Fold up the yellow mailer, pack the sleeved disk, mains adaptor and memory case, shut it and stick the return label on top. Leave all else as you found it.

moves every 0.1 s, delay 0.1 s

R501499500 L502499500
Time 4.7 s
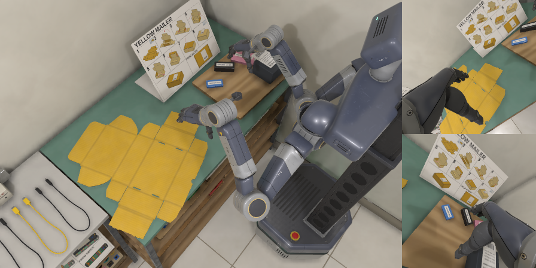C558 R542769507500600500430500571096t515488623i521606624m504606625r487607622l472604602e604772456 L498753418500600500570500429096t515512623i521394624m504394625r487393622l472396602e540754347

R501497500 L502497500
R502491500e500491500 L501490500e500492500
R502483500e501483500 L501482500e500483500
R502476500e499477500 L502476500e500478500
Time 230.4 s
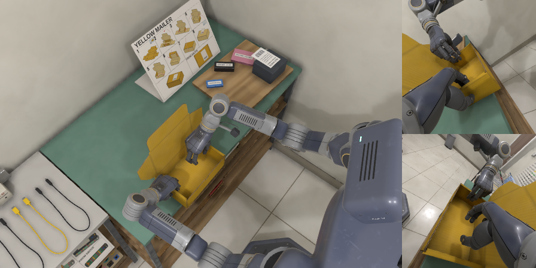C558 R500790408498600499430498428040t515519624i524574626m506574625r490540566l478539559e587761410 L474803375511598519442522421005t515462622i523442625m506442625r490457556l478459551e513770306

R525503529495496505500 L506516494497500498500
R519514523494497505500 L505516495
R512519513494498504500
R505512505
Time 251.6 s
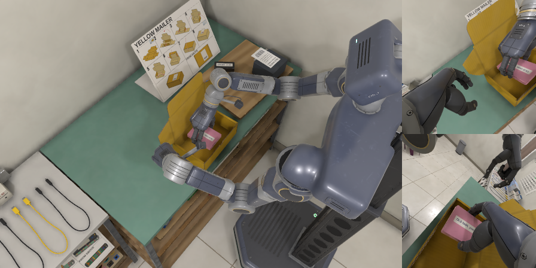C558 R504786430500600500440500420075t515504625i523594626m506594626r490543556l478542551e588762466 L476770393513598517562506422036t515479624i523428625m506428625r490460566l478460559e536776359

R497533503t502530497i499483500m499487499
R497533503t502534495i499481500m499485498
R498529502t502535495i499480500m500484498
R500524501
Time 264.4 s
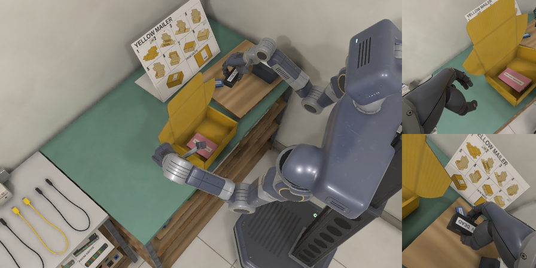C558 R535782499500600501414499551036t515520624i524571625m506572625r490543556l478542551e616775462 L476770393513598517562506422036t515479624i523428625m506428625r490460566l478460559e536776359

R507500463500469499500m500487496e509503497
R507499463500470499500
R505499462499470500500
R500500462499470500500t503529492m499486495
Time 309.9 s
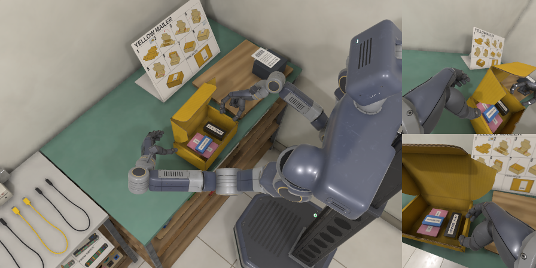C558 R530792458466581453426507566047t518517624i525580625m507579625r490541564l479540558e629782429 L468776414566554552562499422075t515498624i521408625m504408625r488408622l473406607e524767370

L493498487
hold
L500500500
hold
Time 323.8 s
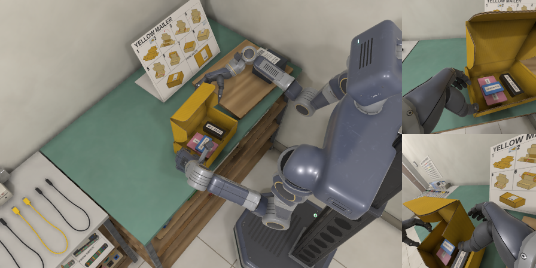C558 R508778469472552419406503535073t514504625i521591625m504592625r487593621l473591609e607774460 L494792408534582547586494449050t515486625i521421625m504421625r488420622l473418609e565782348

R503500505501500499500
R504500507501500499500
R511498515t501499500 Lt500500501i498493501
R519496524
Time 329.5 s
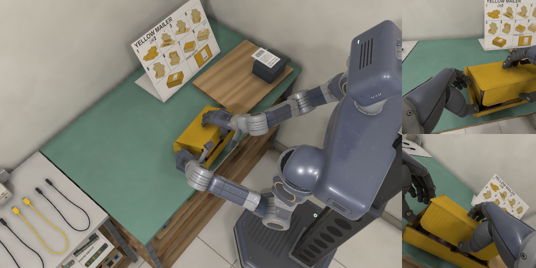C558 R512785433478596515421473555069t516505624i521588626m504589625r488589622l474585610e600773458 L495792408534582547586494449051t515486624i521420625m504421625r488420622l473418609e565782348

R501504501500501501500t499503500l499501499
R501505501t499501500i499498500m500499500l499502498
R501505500
R501505500499500498500t499501500
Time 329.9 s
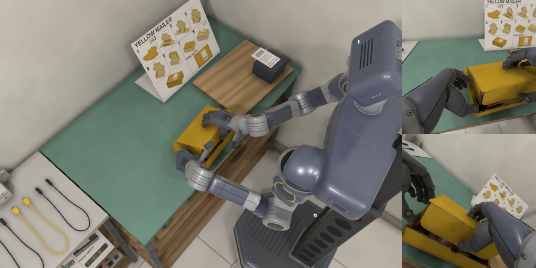C558 R512786433477596516422472556068t515505624i521588626m504589625r488589622l473583611e602773457 L494792408534582547586494449050t515486624i521421626m504421625r488420622l473418609e565782348

R501504501498500496500t499501500i500499500m500500501
R500503502496500494500
R500503502496500494500
R500503501497500496500t500502500m500499500
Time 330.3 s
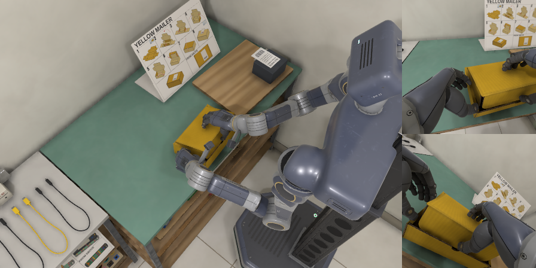C558 R513787433481597513421477556071t515503624i521588625m504590626r488589622l473585609e600773457 L495792408534582547586494449050t515486624i521421626m504421625r488420622l473418609e565782348

hold
Ri499500500 Li498495500
hold
R501503500t501502500
R508502494499500498500e500500500 Li498495500
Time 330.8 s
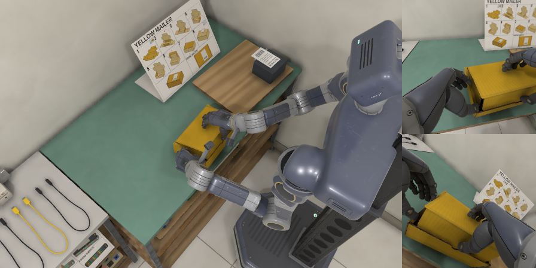C558 R513787433484598511420480557072t514502624i521588625m504590625r488589622l473585609e600772458 L495792408534582547586494449050t515486624i521420625m504421625r488420622l473418609e565782348

R515502488498500497500e500501498
R516504487495500493500t500498500i500503500m500501500r500504500l500506500
R513509489493500490500l500509499 L502507499
R508509493494500491500 L499500496498500498500
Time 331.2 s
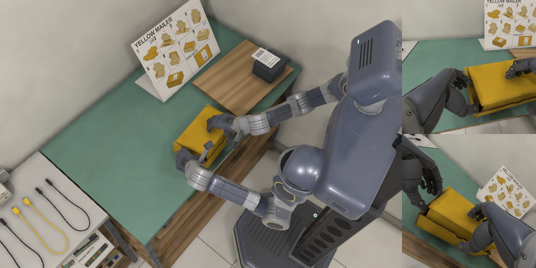C558 R519788428490599507419488558074t515503624i521590625m504593625r488591622l472590609e600773457 L495792408534582547585494449050t515486624i521420625m504421625r488420622l473418609e565783348

L498500497
Rm500497500 Li499499500
Li501503500
L502499499500500500500i501504500
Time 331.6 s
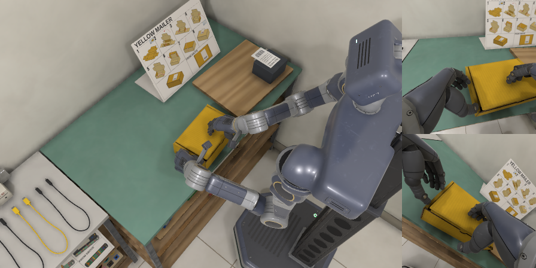C558 R520790427496600503419495558076t515502624i521592625m504592625r488592622l473593608e599773456 L494792407535582545585492449052t515486624i519416625m504421625r488420622l473418609e564783349

R503502499499500499500 L498491496501500501500i501504500
R504507498497500497500 L492480491501499502500i501503500
R504508498497500497500 L487471485i501501500
L485468479
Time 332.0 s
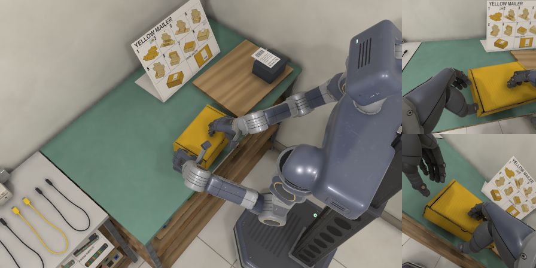C558 R521792427499600501419499558076t515502624i521592625m504593625r488592622l473593608e599773456 L491786404534582547586493449050t515486624i521421625m504421625r488420622l473418609e562782351

L484466477
L485467477
L490477483
L496490493
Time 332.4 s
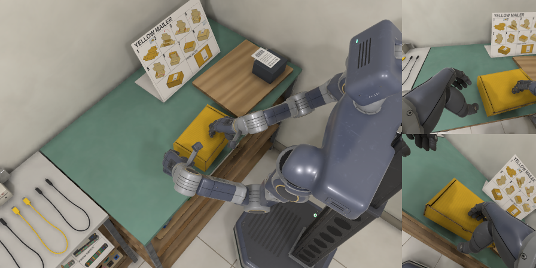C558 R521792427499600500419499558076t515502624i521592625m504592625r488592622l473593608e600773456 L484772395533582547586494450050t515486624i521421625m504421625r488420622l473418609e549780360

L500498499
hold
Rm501498500
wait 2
Rm500498500
hold
L502499499
hold
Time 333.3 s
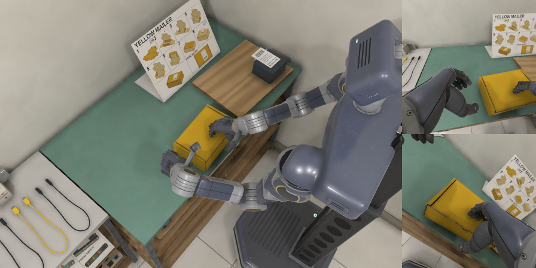C558 R521792426499600500419499558075t515502624i521592625m504592625r488592622l473593608e600773456 L484771394534582547586493449050t515486624i521421625m504421625r488420622l473418609e545779361

hold
Rm500499501
hold
R501497501
R502488503500499500500
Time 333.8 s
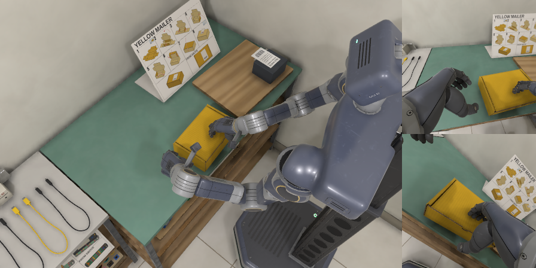C558 R521792426499600500419499558075t515502624i521592625m504592626r488592622l473593608e600773456 L484771394534582547586493449050t515486624i521421625m504421625r488420622l473418609e545779361

R505479507500497500500
R511477517500494501500m500501499
R517478527501490502500
R522479534501487502500m500501500e533506512
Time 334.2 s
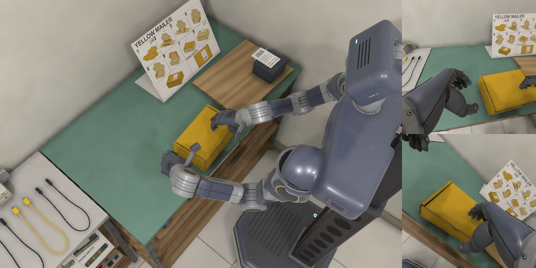C558 R524784432498600500415498552075t515502624i521592625m504591625r488592622l473593608e600773458 L484771394534582547586493449050t515486624i521421625m504421625r488420622l473418609e545779361

R524480537501485503500e537506510
R525480538501485503500
R525480539501485502500
R524480539502485502500
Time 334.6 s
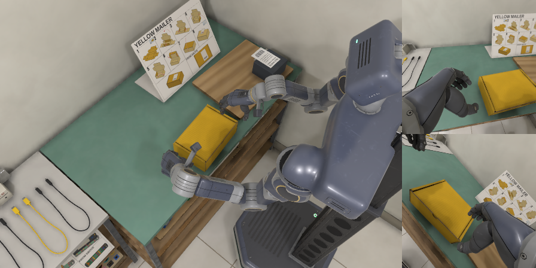C558 R534775448494600501405494532075t515502624i521592625m504592626r488592622l473593608e616776461 L484771394534582547586493449050t515486624i521421625m504421625r488420622l473418609e545779361

R521483534502487503500
R513490519501493502500
hold
hold
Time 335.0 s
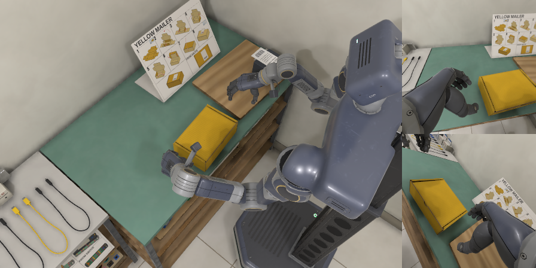C558 R541769459490600501402490517075t515502624i521592625m504592626r488592622l473593608e625776462 L484771394534582546586493449050t515486624i521421625m504421625r488420622l473418609e545779361

hold
Rt500499500i501501500
Rt500496501i501505501m500503500r500489499l500498501
Rt500491500i502508500m501508500r500467488l502475502
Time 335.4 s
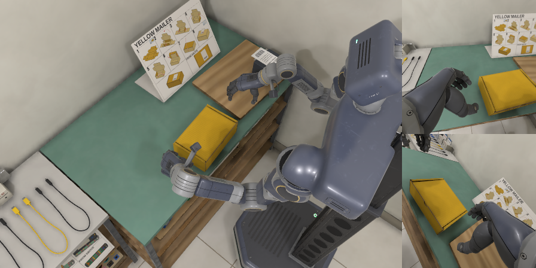C558 R541769459491600501402491518076t515501624i521593625m504592626r488592622l473592608e625776462 L484771394534582546586493449050t515486624i521421625m504421625r488420622l473418609e545779361

Rt500489499i502508500m502512500r502452465l506451486
Rt500491498i502509498m502511499r503462451l506452462
Rr502483463l503475454
Rl500496468
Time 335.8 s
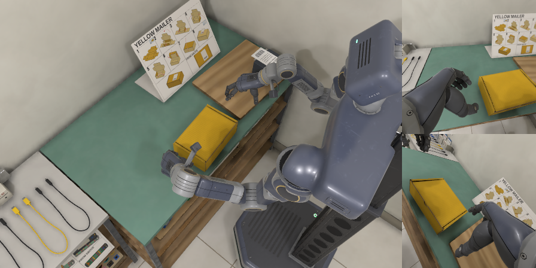C558 R541769459491600501402491518096t515489623i523604625m506605625r490540578l479538582e625776462 L484771394534582546586493449050t515486624i521421625m504421625r488420622l473418609e545779361

Ri500502499m500501500
Rr500500498
Rr500500498l501500498
Rr500500498
R502498505501502500500t500511502i500498500m500494501r500500497 L502499501t500495500i500505500m500505500r500505500l500505500
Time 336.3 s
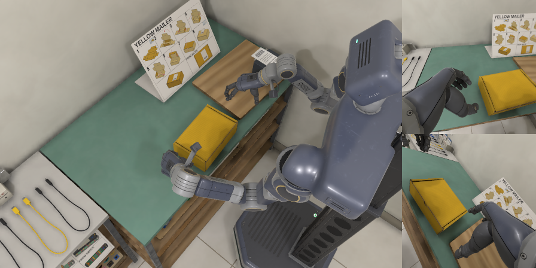C558 R541769459491600501402491518096t515488623i523602626m506607625r490540569l478539561e625776462 L484771394534582546586493449050t515486624i521421625m504421625r488420622l473418609e545779361

R508494522503510502500t500518502i500491500m500487501 L505497504
R514490540505519505500t500516501m500488500e512503493 L508494508i500505500m500505500r500505500l500505500
R517489547506523506500t500511500i501495499m500489500e513504492 L509492510t500496500i500505500m500505500r500505500l500505500
R517489547506523506500t500511500i501493499m500489500e509503492 L509492510i500505500m500505500r500505500l500505500
